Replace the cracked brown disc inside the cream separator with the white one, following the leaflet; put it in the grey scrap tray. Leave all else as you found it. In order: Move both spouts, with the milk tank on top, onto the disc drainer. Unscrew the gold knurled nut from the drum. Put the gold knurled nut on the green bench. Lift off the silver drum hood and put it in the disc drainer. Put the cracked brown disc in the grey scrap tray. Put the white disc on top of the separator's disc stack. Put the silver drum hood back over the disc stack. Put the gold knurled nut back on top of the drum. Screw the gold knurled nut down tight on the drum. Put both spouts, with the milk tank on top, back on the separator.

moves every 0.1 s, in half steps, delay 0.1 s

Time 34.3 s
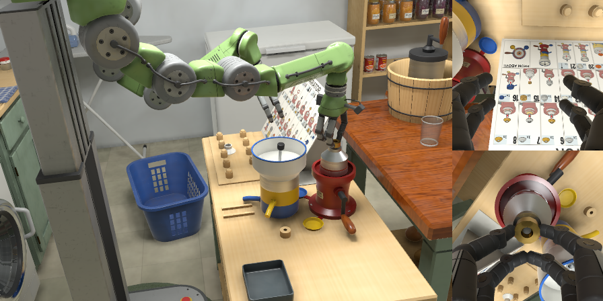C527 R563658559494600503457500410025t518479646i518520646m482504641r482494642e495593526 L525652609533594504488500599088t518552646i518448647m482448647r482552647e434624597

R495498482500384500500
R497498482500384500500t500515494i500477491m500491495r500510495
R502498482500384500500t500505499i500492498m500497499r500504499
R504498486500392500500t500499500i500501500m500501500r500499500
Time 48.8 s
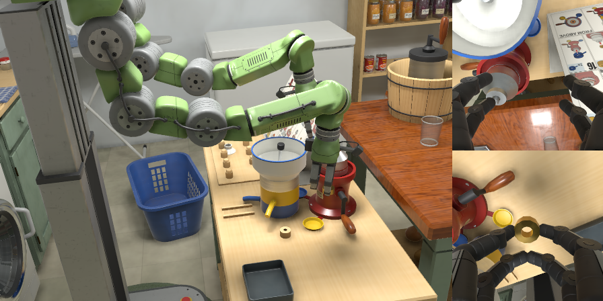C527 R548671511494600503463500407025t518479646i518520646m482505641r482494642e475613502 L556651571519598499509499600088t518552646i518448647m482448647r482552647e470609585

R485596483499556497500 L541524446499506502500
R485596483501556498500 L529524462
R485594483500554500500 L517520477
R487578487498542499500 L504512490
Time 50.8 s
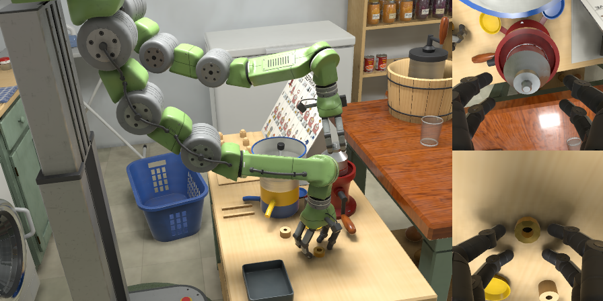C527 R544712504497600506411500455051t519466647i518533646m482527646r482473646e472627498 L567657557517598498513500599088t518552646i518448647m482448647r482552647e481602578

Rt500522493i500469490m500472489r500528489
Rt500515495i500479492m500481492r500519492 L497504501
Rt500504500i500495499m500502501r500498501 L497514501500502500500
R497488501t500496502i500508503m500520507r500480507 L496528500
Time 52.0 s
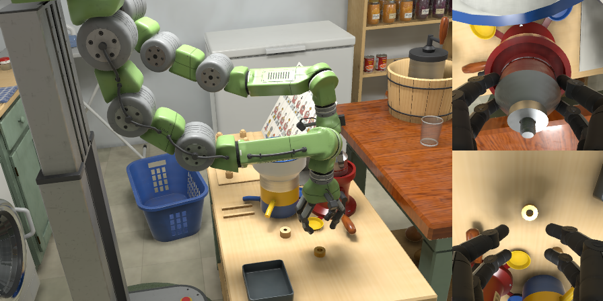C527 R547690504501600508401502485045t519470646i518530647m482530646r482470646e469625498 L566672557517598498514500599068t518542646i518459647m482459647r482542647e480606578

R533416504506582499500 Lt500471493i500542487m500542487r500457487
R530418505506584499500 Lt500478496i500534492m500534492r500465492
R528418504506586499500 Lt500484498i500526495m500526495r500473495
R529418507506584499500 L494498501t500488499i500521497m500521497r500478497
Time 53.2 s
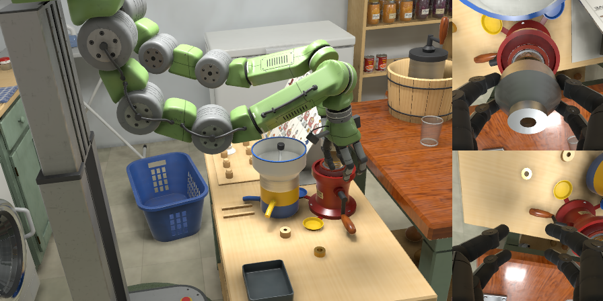C527 R562652506515599507463499593044t519470646i518530647m482530646r482470646e479615499 L566655557518598497514500599066t519541646i518459646m482460647r482542647e480602578

L497486501i500518498m500518497
hold
Lt499489499i500517498m500517498r500481497
R497498501
hold
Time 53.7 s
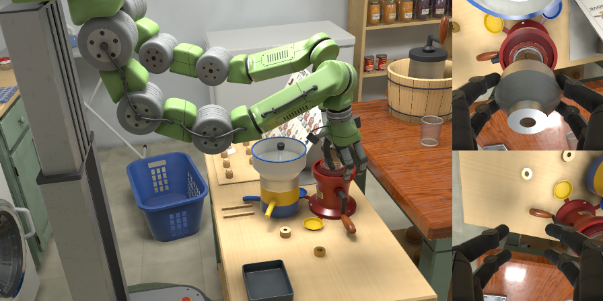C527 R562652506515599507463499593044t519470646i518530647m482530646r482470646e479615499 L566651557517598498514500599066t518541646i518459647m482459647r482541647e481601578

hold
R498498503
Li501518497m501518497
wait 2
R499498513 L486496515500494500500
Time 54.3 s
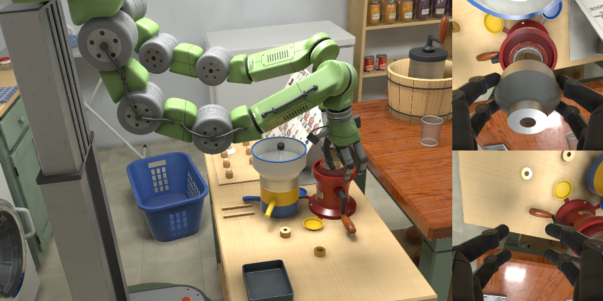C527 R562652506515599507463499593044t519470646i518530647m482530646r482470646e479615499 L566651557517598498514500599066t518541646i518459646m482459647r482541647e481601578

R502496530 L471496531500484500500
R508494555e508498510 L450496556500468500500e461528525
R513494577499500497500 L431496579500454500500
R515492588 L419496593499446502500
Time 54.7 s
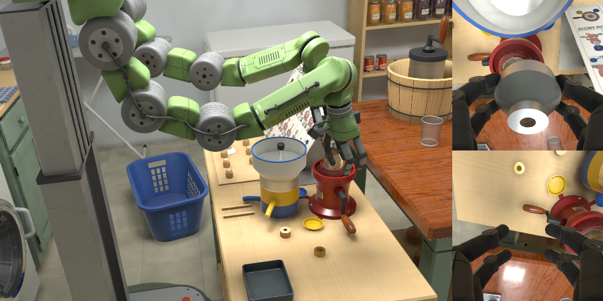C527 R565652517516599507463500593044t519470646i518530647m482530646r482470646e482614504 L556651568518598501491500600066t518541646i518459646m482459647r482541647e471608583

R515492592 L415496597499444502500
R518492592 L413496599502446501500
R517494589 L415500597502448504500
R515496588 L414514595501454503500
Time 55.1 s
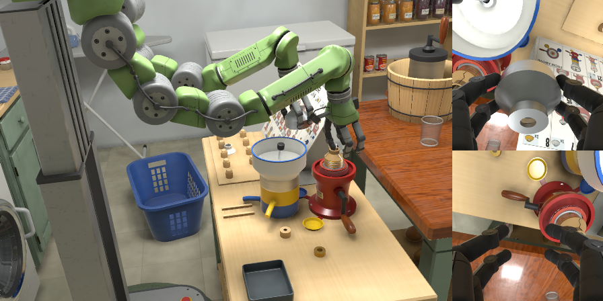C527 R568651535516599506463500593044t519470646i518530647m482530646r482470646e486611511 L540650587517598507456501590066t518541646i518459646m482459647r482541647e459614590

R512498586 L415530588501462503500
R505502579 L421548576502466504500
R498508567 L432564559501468503500
R493510548 L444582540502470501500
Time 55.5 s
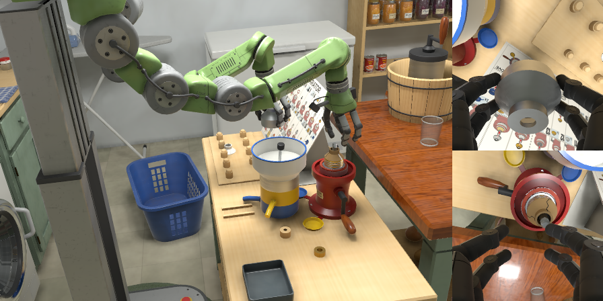C527 R571652555516599506463500593044t519470646i518530647m482530646r482470646e490604522 L521661607513599511431501572066t518541646i518459646m482459647r482541647e440624596

R495508530 L453592525502474501500
R496504514 L460596515502484501500
L466596509502492501500
L467596507
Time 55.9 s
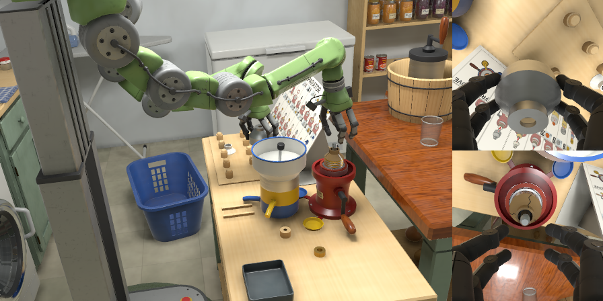C527 R570653559516599506463500593044t519470646i518530647m482530646r482470646e490603524 L513679611511599513422500562066t518541646i518459646m482459647r482541647e432631596

L468592506
L475572506
L483550504
L493536500
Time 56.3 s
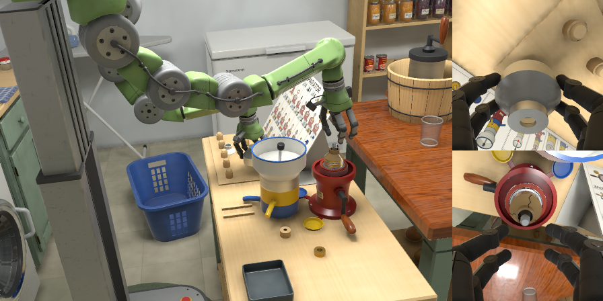C527 R570653559516598506463500593044t519470646i518530647m482530646r482470646e490604524 L508697613510599514421500561066t518541646i518459646m482459647r482541647e425635596

L497532498
L498528499
L498528499t500491499i501513498m501514498r501485498
L498526499t500497500i500505500m500505500r500495500
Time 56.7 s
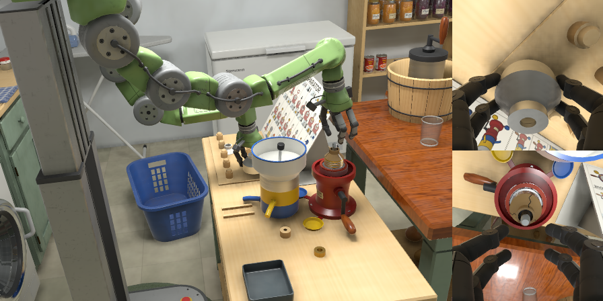C527 R570653559516598506463500593044t519470646i518530647m482530646r482470646e490604524 L507706613510599514421499562066t518541646i518459646m482459647r482542647e424637596

L497520498t500501500i500499500m500499500r500501500
L497510498t500501500i500499500m500499500r500501500
Lt500502500i500498500m500498500r500501500
Lt500502500i500498500m500498500r500502500
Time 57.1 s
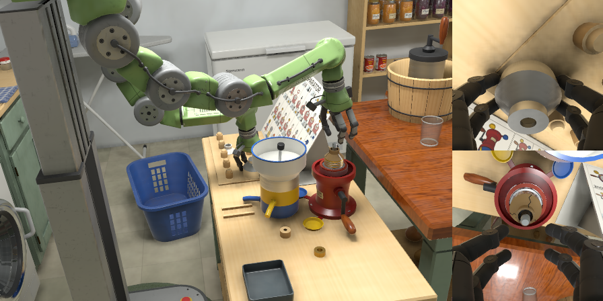C527 R570653559516598506463500593044t519470646i518530647m482530646r482470646e490604524 L507709613510599514421500562071t519544646i518457647m482457647r482544647e424637596

Lt500506500i500494500m500494500r500505500
R498498499 Lt500508500i500491500m500491500r500509500
Lr500507500
Li500496500
R498498496 L499498497r500501500
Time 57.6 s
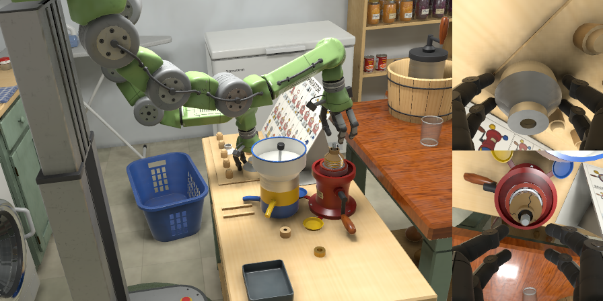C527 R570653559516598506463500593044t519470646i518530647m482530646r482470646e490604524 L507709613510599514421500562087t519552647i518449647m482449647r482552647e424637596

hold
hold
hold
R497510498 L498484499
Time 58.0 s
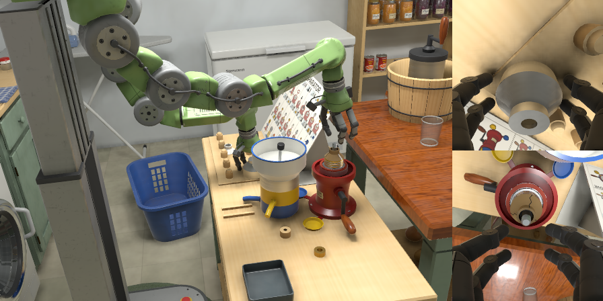C527 R570653559516598506463500593044t519470646i518530647m482530646r482470646e490604524 L507709613510599514421500562088t519552647i518448647m482448647r482552647e424637596

R497522498t500502500i500497500m500498500r500503500 L498466499
R497534498t500508500i500492500m500492500r500508500 L497442501501498498500
R497538498t500512500i500489500m500488500r500512500 L496424507504496498500t500496500i500503500m500502500r500498500
R495534497t500508498i500487497m500487497r500512497 L480432532512486496500t500491500i500508500m500508500r500492500
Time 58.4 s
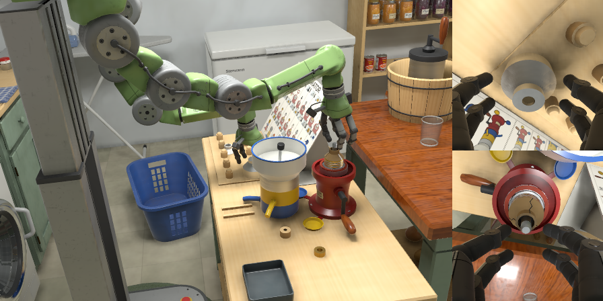C527 R570660559516599506463500593030t519477646i518523647m482524646r482476647e490606524 L507697613512598515420500561087t519551647i518449647m482448647r482552647e423636596

R496524500499498497500t500501500i500499500m500499500r500501500 L461452561521474492500t500488500i500512500m500512500r500489500
R496514500t500499501i500501501m500499501r500502501 L449474581528464489500i500512500m500512500r500489500
R497510498500500500500t500506499i500493499m500494499r500506499 L442488591532460487500t500495500i500512500m500512500r500488500
Rt500508498i500489497m500491497r500509497 L441494597534458488500t500497500i500511500m500512500r500488500
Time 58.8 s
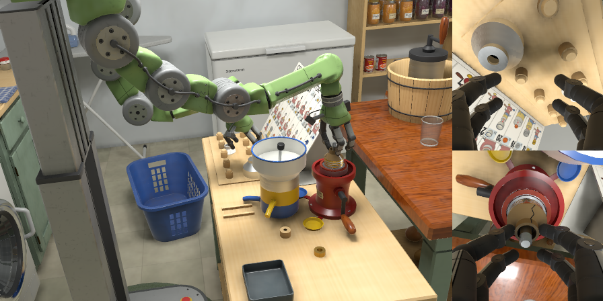C527 R570664559516598506462501593027t519478647i518521647m482519646r482481646e489607524 L499690628513594532410498543063t519540647i518461647m482460647r482541647e416636595

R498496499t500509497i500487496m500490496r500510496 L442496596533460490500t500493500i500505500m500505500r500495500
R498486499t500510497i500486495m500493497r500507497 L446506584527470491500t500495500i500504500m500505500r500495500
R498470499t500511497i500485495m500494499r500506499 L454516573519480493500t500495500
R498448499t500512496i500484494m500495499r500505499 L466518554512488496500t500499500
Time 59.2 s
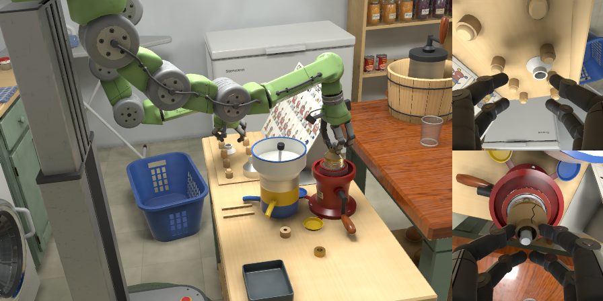C527 R570661559517598506462500593024t519480646i518520646m482508642r482492642e489606524 L486691650509584554401500517049t519533647i518469647m482469647r482531647e407637592

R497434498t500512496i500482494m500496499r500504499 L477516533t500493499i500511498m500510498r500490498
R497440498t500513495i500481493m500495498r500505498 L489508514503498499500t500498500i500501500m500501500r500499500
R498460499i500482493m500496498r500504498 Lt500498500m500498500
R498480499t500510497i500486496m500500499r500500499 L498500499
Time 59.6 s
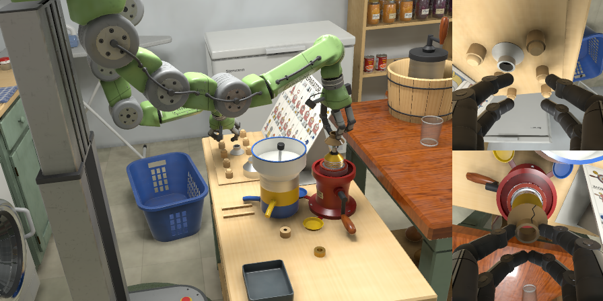C527 R570650559517598506462500593024t519480646i518520646m482506642r482494642e490604524 L483693654508582556401500514040t519530646i518474646m482474646r482527646e406637591

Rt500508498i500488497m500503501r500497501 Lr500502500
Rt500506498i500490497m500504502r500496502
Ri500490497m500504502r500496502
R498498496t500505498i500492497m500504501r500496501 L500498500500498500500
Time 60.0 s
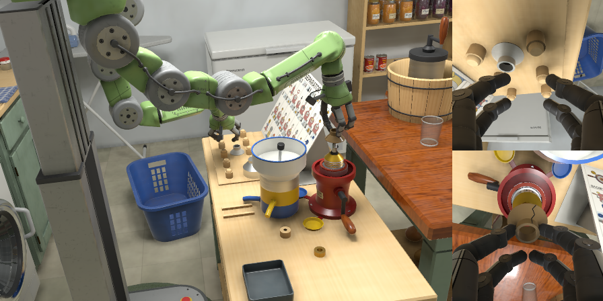C527 R570649559517598506462501593025t519480647i518520647m482510644r482490644e490603524 L483694654508582556401500514043t519530646i518471647m482470646r482530647e406637591

R494496484500504500500i500493498m500503501r500497501 L505498503496490500500
R485498467500510500500i500492497 L514496509491480499500
R474498441500518500500t500508497i500488496m500497499r500503499 L524496515484466499500
R464498415500526500500t500510497i500485495m500494498r500506498 L532498520478456498500
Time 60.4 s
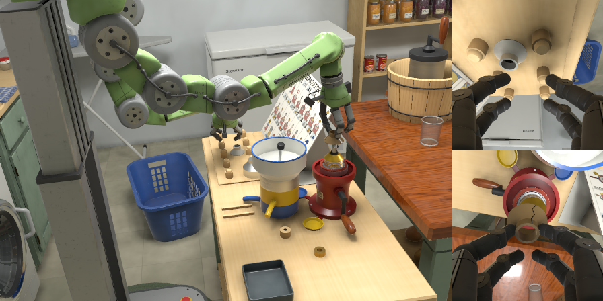C527 R567648552517598505469501595024t519480647i518520647m482512644r482488645e487607521 L486694656500586551400501499043t519530646i518471647m482470646r482530647e415637594

R457498399500532500500m500494498 L534512521475454498500
R454498393499532502500r500504498 L528528520478458498500t500498500i500503500m500503500r500497500
R453498392499530502500t500509497i500487496m500499500r500500499 L514538511487474499500t500492500i500509500m500508500r500491500
R452502393499526502500t500508498i500489497m500502501r500498501 L503540502t500494500i500505500m500505500r500495500
